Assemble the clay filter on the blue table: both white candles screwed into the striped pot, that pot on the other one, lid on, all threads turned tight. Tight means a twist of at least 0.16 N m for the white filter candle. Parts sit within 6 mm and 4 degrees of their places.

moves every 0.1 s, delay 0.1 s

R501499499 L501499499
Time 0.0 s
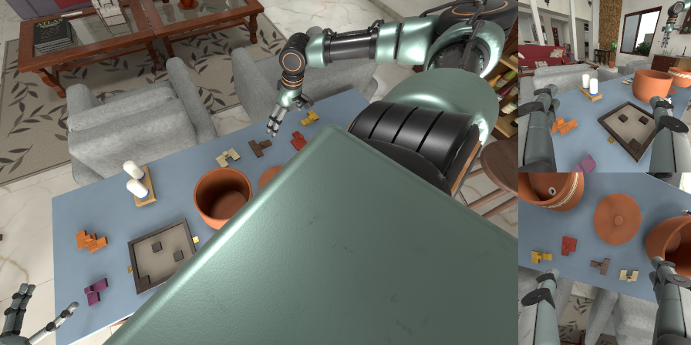C562 R522643381500600500432500427126t500425646i512574647m488574647e587555345 L360667247528509596596499472126t500575645i512426647m488426647e402608191

Re500500500 B503503504
Re499495502 B511512514
R500498498 Le500500501 B521523527
B530533538
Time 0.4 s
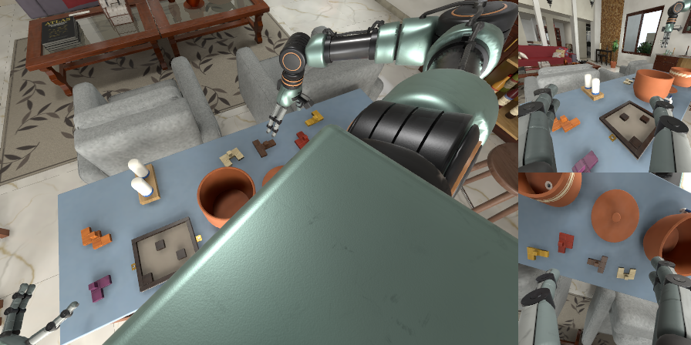C562 R521643381499600500432499427126t500425646i512574647m488574647e587556344 L358666247528509596596499472126t500575645i512426647m488426647e400609191

B535540545
B537543548
B536541547
B530535540
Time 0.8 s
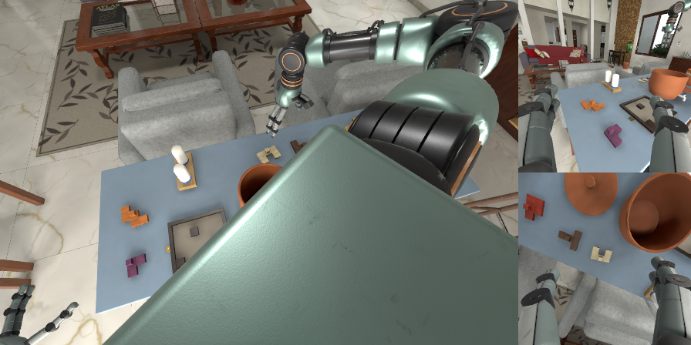C562 R522643380501600500432500427126t500425646i512574647m488574647e594555343 L360668247528509596596498472126t500575645i512426647m488426647e405608192

B523527531
B514515519
hold
hold
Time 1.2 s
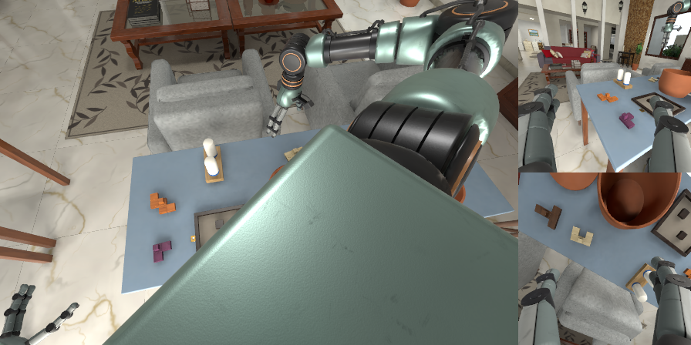C561 R523643381501600500432501427126t500425646i512574647m488574647e591555346 L361668247528508596596498472126t500575645i512426647m488426647e405609191

hold
hold
hold
hold
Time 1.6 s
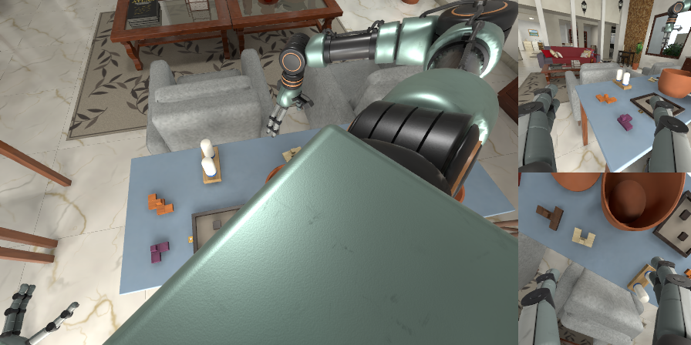C562 R521643380500600500432500427126t500425646i512574647m488574647e586555345 L359667247528509596596499472126t500575645i512426647m488426647e400608190

hold
hold
hold
hold
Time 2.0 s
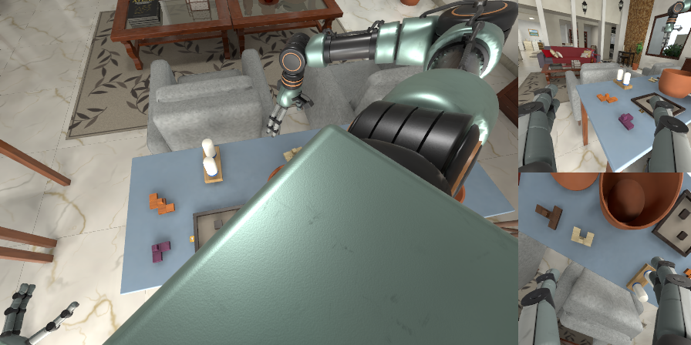C562 R522643381500600500432500427126t500425646i512574647m488574647e588555345 L360668248528509596596498472126t500575645i512426647m488426647e402608191

R499501499t500507500i500494500m500494500
R492502497t500512500i500488500m500488500
R488504496
R485507497t500509499i500490499m500490499
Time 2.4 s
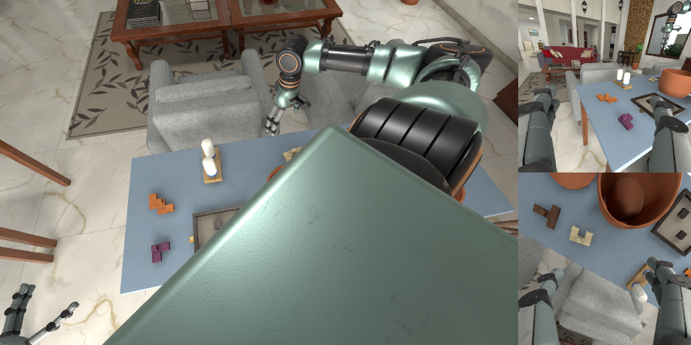C562 R520644380500600500432500427114t500434646i512565647m488565647e588569342 L359667247528509596596499472126t500575645i512426647m488426647e402609190

R478512496t500507500i500489500m500489500
R474514496t500506500i500489500m500489500
R469517495t500506500i500488500m500488500
R462521494t500506500i500496500m500496500
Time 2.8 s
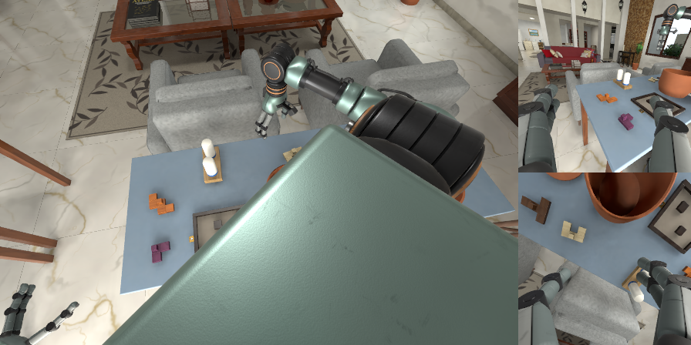C562 R510650379500600500432500427094t500442646i512553647m488553647e577595335 L359667247528509596596499472126t500575645i512426647m488426647e402609190

R456524493501499500500t500507500i500496500m500496500
R452526493t500508500i500497500m500497500
R450527492t500501500i500496500m500496500
R450528492t500512500i500486499m500486499
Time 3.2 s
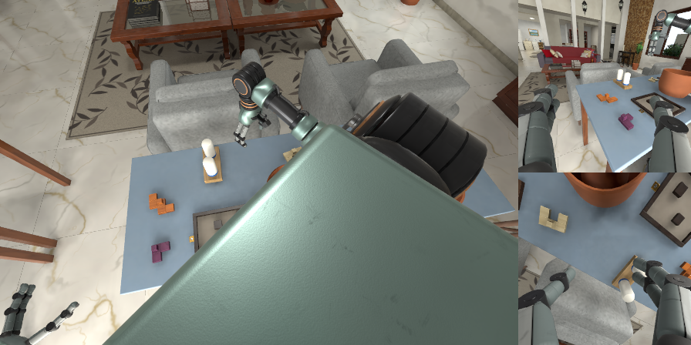C562 R490661377500600500432500426080t500450646i512547647m488547647e551616325 L360667247528509596596498472126t500575645i512426647m488426647e402609190

R450528493t500502500i500499500m500499500
R450528494t500511500i500493500m500493500
R451528494t500498499i500506500m500506500
R451528493500499501500
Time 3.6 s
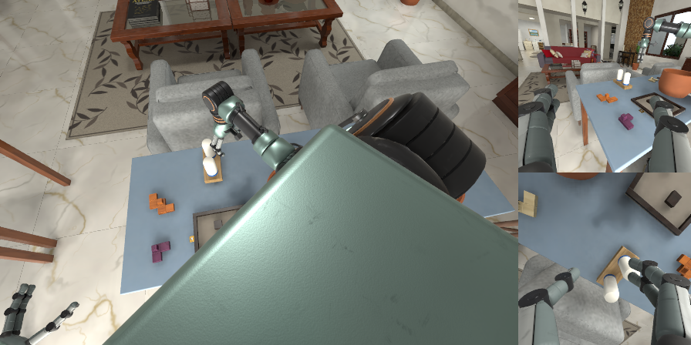C562 R467674374500600500432500426067t500457646i512541647m488541647e526620318 L360668247528509596596498472126t500575645i512426647m488426647e402609190

R456527494t500495500
R463525495 L502498500
R475521497501500500500
R486515498
